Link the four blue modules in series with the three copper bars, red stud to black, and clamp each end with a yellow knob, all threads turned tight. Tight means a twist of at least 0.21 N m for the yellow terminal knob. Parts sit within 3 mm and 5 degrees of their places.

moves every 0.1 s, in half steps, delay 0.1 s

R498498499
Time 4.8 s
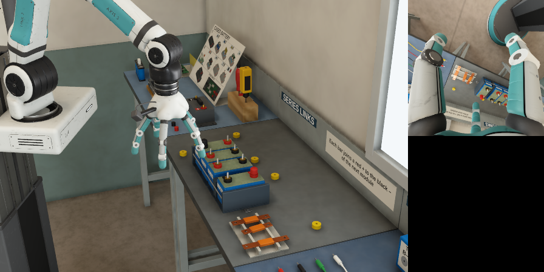C527 R473665565500600500515500599158t500410647i585472647m553573647r447573647l415472647e396550604

Ri502499499l498499499
Ri510497495l490497495
Ri519494489l481494489
Ri518494489l482494489
Ri516495489l484495489
Ri512496490l488496490
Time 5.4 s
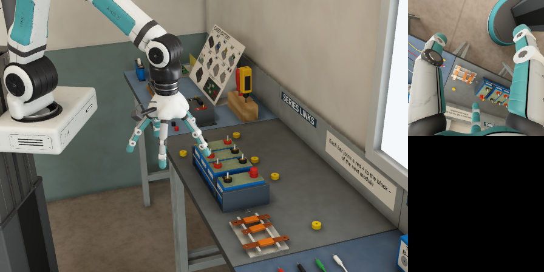C527 R473665565500600500515500599158t500410647i600467639m553573647r447573647l400467639e396550604

hold
Ri505499496l495499496
Ri502500499l498500499
Ri501500500l499500500 B502500504
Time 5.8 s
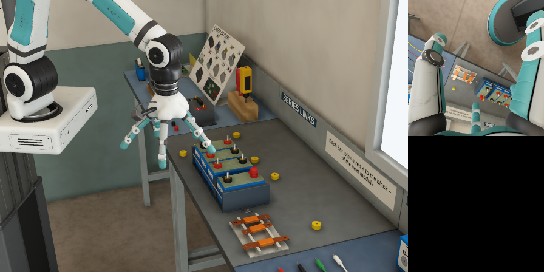C527 R473665565500600500515500599158t500410647i612464629m553573647r447573647l388464629e396550604

B508500516
B516501531
B524502545
B530502557
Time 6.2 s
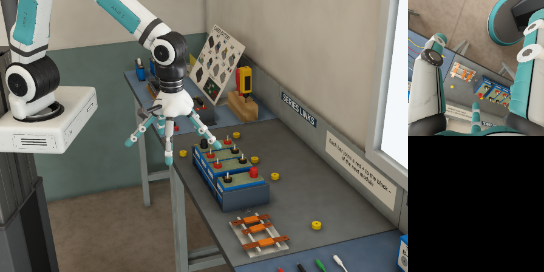C527 R478664569500600500510500599158t500410647i613464629m553573647r447573647l387464629e399550606

B534503566
R500500500 B536503570
B536503571
B534503569
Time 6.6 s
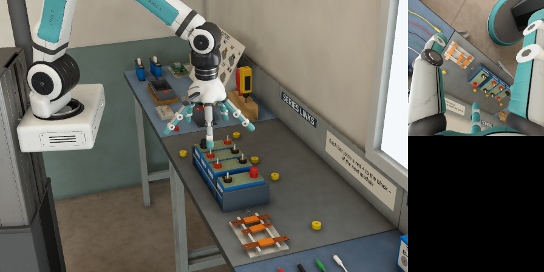C527 R500665592500600500491500600158t500410647i613464629m553573647r447573647l387464629e415550613

B531503562
B526502552
B520502539
B512501525
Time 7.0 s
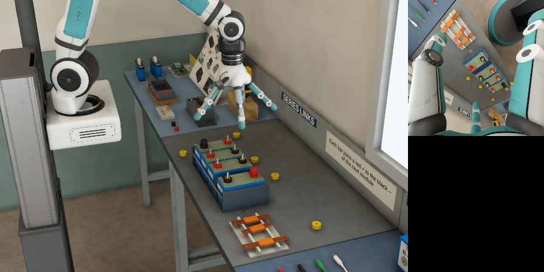C527 R516665619500600500473500596158t500410647i613464629m553573647r447573647l387464629e429549623

hold
hold
hold
hold
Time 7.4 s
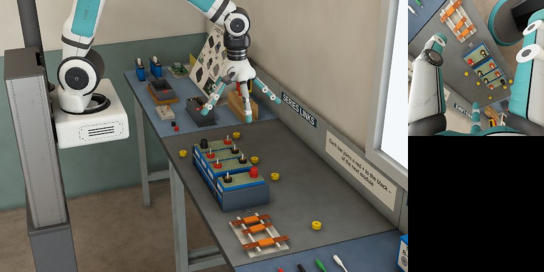C527 R518665626500600500469500595158t500410647i613464629m553573647r447573647l387464629e431549626

hold
hold
hold
hold
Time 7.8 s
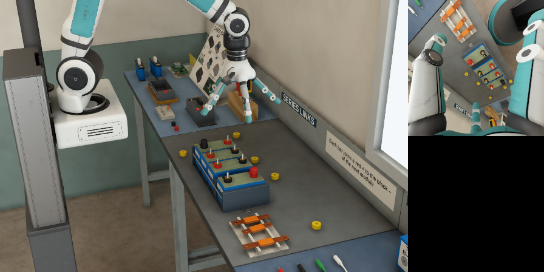C527 R519665625500600500469500595158t500410647i613464629m553573647r447573647l387464629e431550626

R500504492t500502500m499498500r501498500
R502514484t500506500m497496500r503496500
R507524475t500509500m495493500r505493500
R509530467t500510500m494492500r506492500
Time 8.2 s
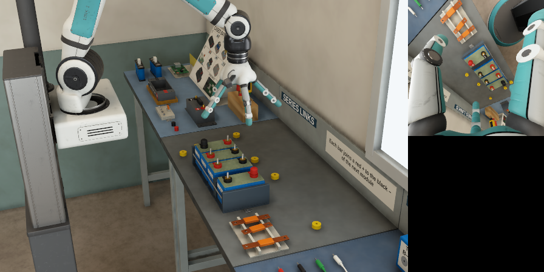C527 R519667623500600500469500595156t500414647i613464629m551570647r449570647l387464629e433550626

R513538460t500510500m494491500r506491500
R515544454t500507500m494491500r506491500
R513548454t500506500m494491500r506491500
R513548452t500505500m493491500r507491500
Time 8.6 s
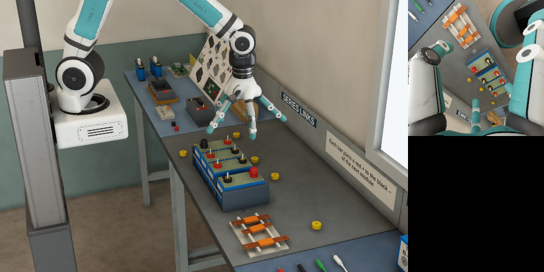C527 R523676615500600500469500595131t500426647i613464629m543559647r457559647l387464629e440553623

R513548452t500506500m493491500r507491500
R515546454t500507500m493491500r507491500
R515548454t500508500m493491500r507491500
R515548454t500508500m493491500r507491500
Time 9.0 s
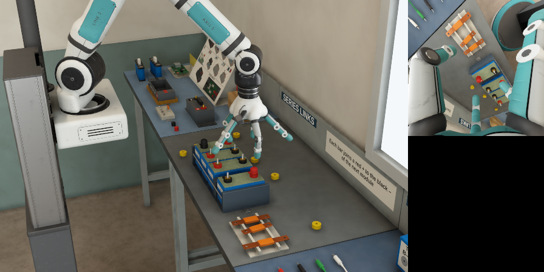C527 R526686605500600500469500595109t500433647i613464629m535549647r465549647l387464629e449557619

R512548456t500508500m493491500r507491500
R512548456t500508500m493490500r507490500
R512550458t500508500m493490500r507490500
R512552458t500509500m493490500r507490500
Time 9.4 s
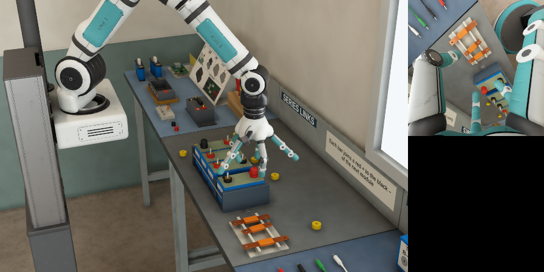C527 R529698595500600500469500595085t500443647i613464629m528538647r472538647l387464629e457563614

R511552459t500510500m493490500r507490500
R513552460t500511500m493490500r507490500
R512554464t500511500m493490500r507490500
R510556465t500511499m496495499r504495499
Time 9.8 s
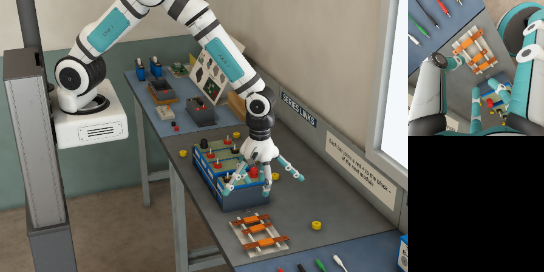C527 R533709587500600500469500595058t500455647i613464629m519527647r480527647l387464629e465571608

R509556467t500511499m496495499r504495499
R509558467t500512500
R508560471t500512500m498497500r502497500
R506560477t500501499m499498499r501498499
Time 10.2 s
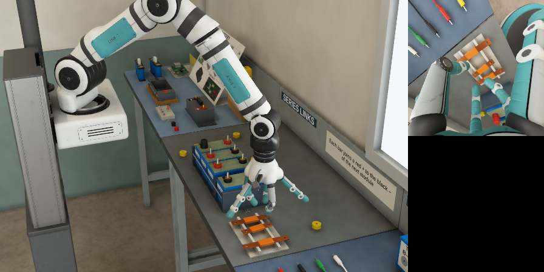C527 R535722579499600500469500595039t500469647i613464629m515521646r485521646l387464629e472580602

R505556483t500504498i498500502m496494498r504494498l502500502
R501548488t500502500i500499500m500499500r500499500l500499500
R500536492t500503500m499499500r501499500
R499526496t500506498i498501502m498497498r502497498l502501502
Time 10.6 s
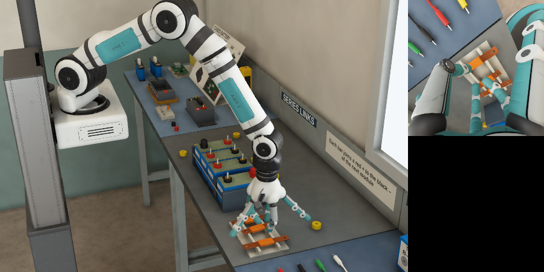C527 R536734576500600500469500595031t500474646i612463630m513518646r487518646l388463630e478590599

R498518499t500500501i501500499m501502501r499502501l499500499
R498510501500502500500t500499501i501500499m501501501r499501501l499500499
R499504502t500502499i500500499m499498499r501499499l500500499
R498502501t500501501i502499498m501502501r499502501l498499498
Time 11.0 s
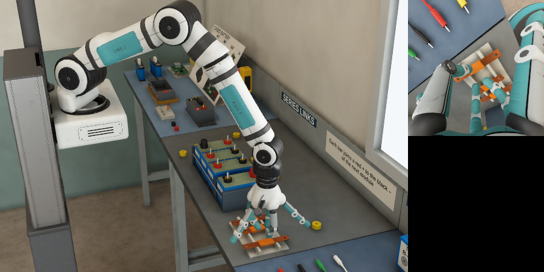C527 R536738575500600500470500595031t500475646i611464631m514518646r486518646l389464631e480594598

Ri503499497l497499497
R498500499i503499497l497499497
hold
Ri502500498l498500498
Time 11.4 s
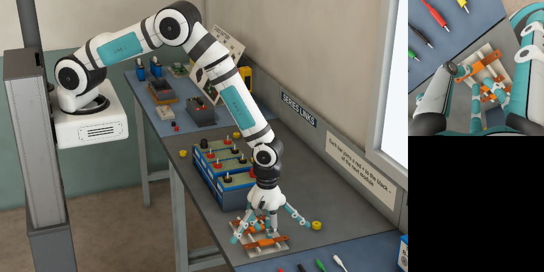C527 R537739575500600500470500595032t500476647i611464631m514520647r486520647l389464631e480594597

Ri503499497l497499497
hold
R496496501
R495496503
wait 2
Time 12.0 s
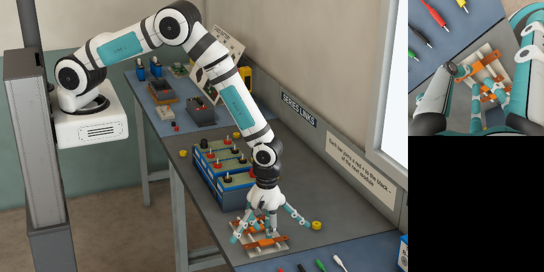C527 R536738576500600500470500595032t500476647i612464630m514520647r486520647l388464630e480594598

R498496499
hold
hold
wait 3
R500516500499500498500
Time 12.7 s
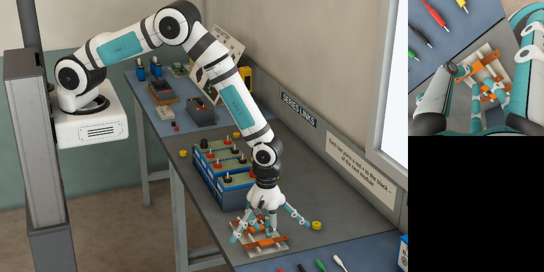C527 R536738575500600500470500595032t500476647i612464630m514520647r486520647l388464630e480594598

R500534500
R499542502
R499540502
R498528499
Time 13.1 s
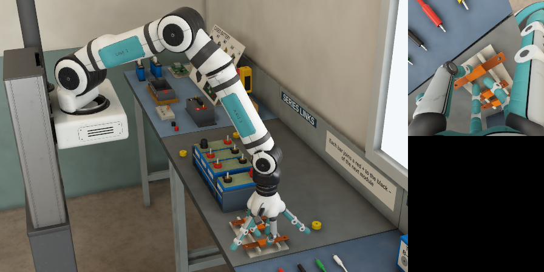C527 R537745575500600500470500595032t500476647i612463630m514520647r486520647l388463630e482598597

R496514499t500503500i501500499m499498500r501498500l499500499
R498504501t500506500m497496500r503496500
R498502501
Rt500506500m497496500r503496500
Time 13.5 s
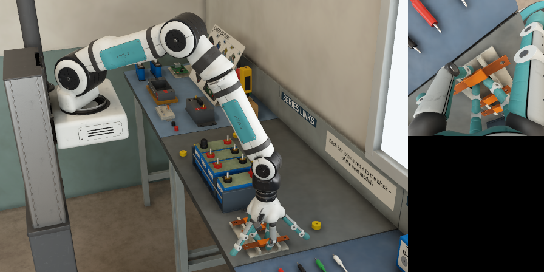C527 R537749575501600500470501595027t500479647i611464631m513518647r487518647l389464631e483601596

Rt500502499m500499499r501499499
Rt500506496i501500499m497496497r503496497l499500499
Rt500511494i498501501m495492495r505492495l502501501
R498494501t500514492i495502504m493490494r507489494l505501504
R498476501500502500500i494502505l506502505
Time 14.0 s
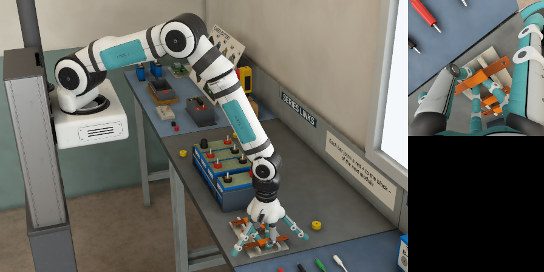C527 R536749575500600500470501595022t500482646i608465634m511516646r489517646l392465634e483602596

R496456505500504500500i495501503r505490495l505501504
R493428519500508500500i498500502m495490495l503501502
R489410534500512500500i499500501m497490495l502501501
R483408553500514500500m500490496r502490495
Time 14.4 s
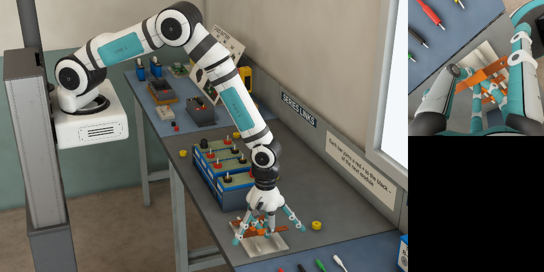C527 R536738578501600499474501597020t500482646i600467640m508516645r492516646l399467639e480594598

R478420571500518500500r501490495l503501502
R476438587502518501500i499500500m501490496r500490495l505502503
R474452596502518501500m497492496r503492496l506502503
R472466602500520500500
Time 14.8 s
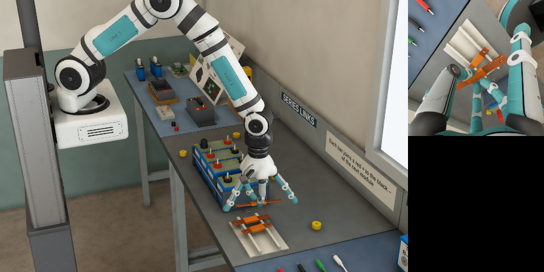C527 R532722594501600500487500599017t500484645i598468641m508515645r492515645l403469641e473579608

R471476604500520500500t500510495l504501502
R470484604502518501500m496490495r503490495l505501502
R470490604502518501500
R471496606502518501500
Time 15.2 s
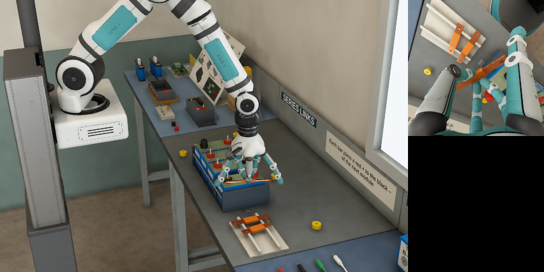C527 R526718617501600499501501600017t500485645i595469643m508516646r492516646l409470644e468571620

R471498606502518501500
R469500606502520501500
R471500606500520500500
R471502604500518500500
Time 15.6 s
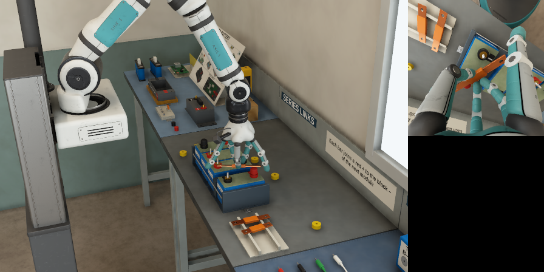C527 R519718640501600499516501599017t500485645i595469643m508516646r492516645l411471645e466569632

R471502604502518501500
R472506600502518501500
R475508591502518501500
R482510566502516501500
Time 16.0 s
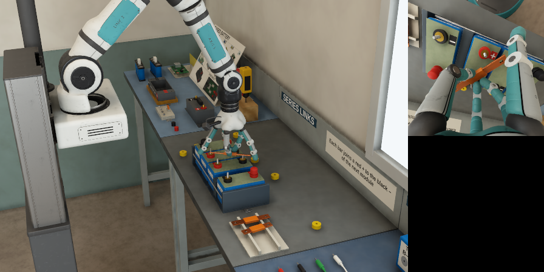C527 R514719662501600499529501596017t500485645i595469643m508516646r492516645l411471645e464569644

R487510540502514501500
R493508519502510499500
R496504507
R498502501502502501500
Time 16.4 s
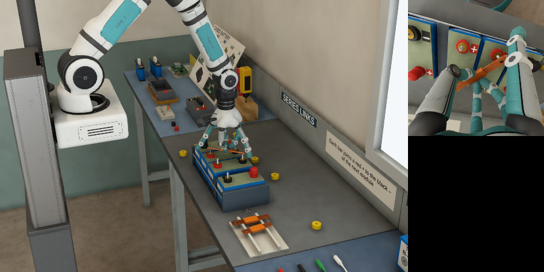C527 R512722671501600499537500593017t500485645i595469643m508516646r492516646l411471645e463571650

R499500498t500508496m496490494r504490494
hold
hold
hold
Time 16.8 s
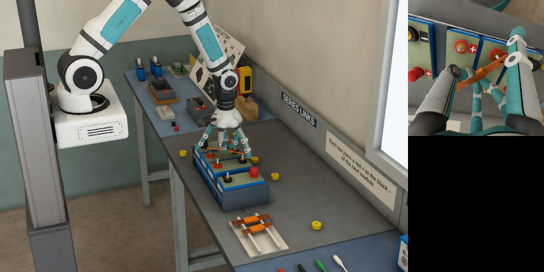C527 R512722671500600500538500593017t500485645i595469643m508515646r492516645l411471645e464571651

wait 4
R502486484500498500500
R508474465500496500500
R516470436500492500500
R520476410500488500500
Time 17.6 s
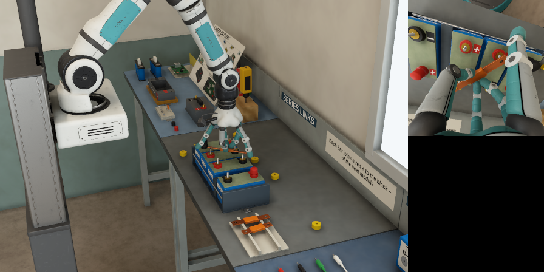C527 R513719668500600500537500593017t500484645i595469643m508515646r492515645l411471645e463570648

R526482397500484500500
R527488393500482500500
R528490391498482499500
R526492391498482499500
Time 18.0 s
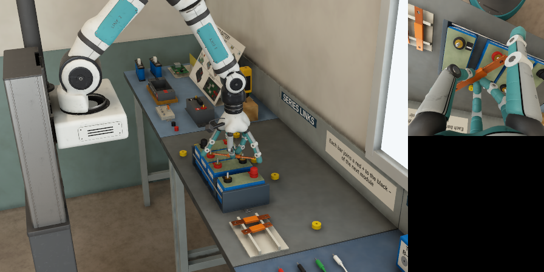C527 R518716647500600500526500597017t500484645i595469643m508515646r492515645l411471645e463567637

R526496391498482499500
R525498393500480500500
R527500393500480500500
R527504393498482499500
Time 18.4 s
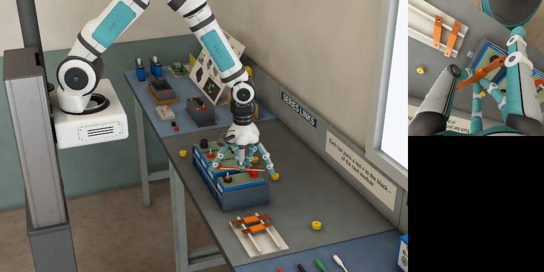C527 R524715624500600500512500599017t500484645i595469643m508515646r492515645l411471645e466569625

R527508393498482499500
R525514395498480499500
R526524397498482499500
R525536401498482499500
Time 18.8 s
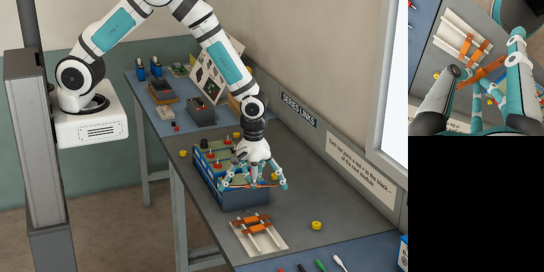C527 R530717601500600500498500600017t500484645i595469643m508515646r492515645l411471645e469573613

R523550409501482498500
R520564420501480498500
R513578439498480499500
R509582459498482499500
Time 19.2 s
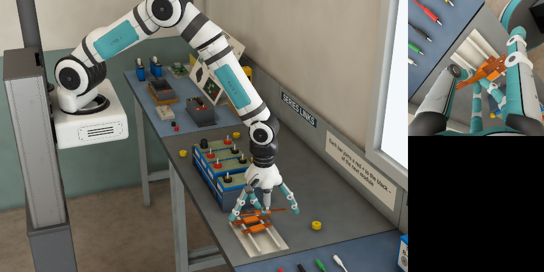C527 R535728581500600501484499599017t500484645i595469643m508515646r492515645l411471645e476585602

R503566480499486498500t500507496m496489493
R500542492499488498500
R498522499498490499500
R498510501
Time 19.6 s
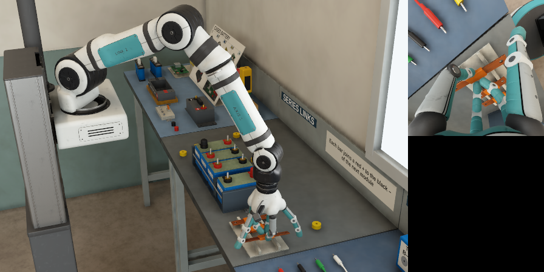C527 R537743575500600500472500596017t500483646i595469643m508515645r492515645l411471645e481597597

hold
R498498501
R498498501
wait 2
Rt500510495m496491494r503491495
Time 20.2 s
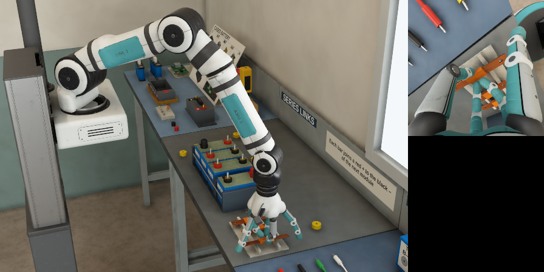C527 R537744575500600500470500595017t500483646i595469643m508514645r492515645l411471645e482598597

hold
hold
R498500501
R498502501
R498504501
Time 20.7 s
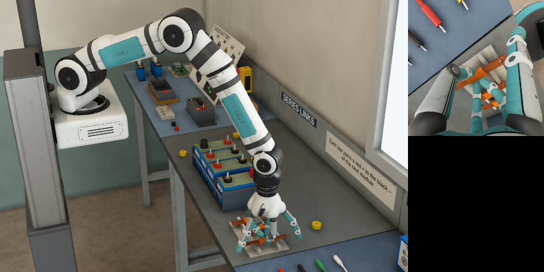C527 R537745575500600500470500595017t500483646i595469643m508514645r492515645l411471645e482599597

R498506499
R498506499
R498506501
R498508501
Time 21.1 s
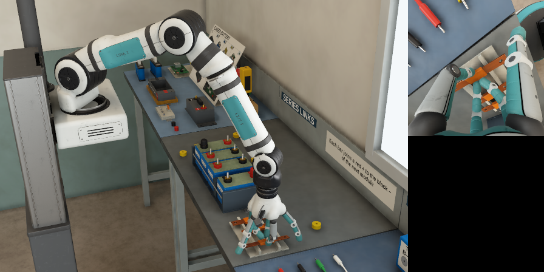C527 R537746575500600500470500595017t500483646i595469643m507514644r493514645l411471645e482600597

R498498499
Rm498491496r501491496
R498498501
hold
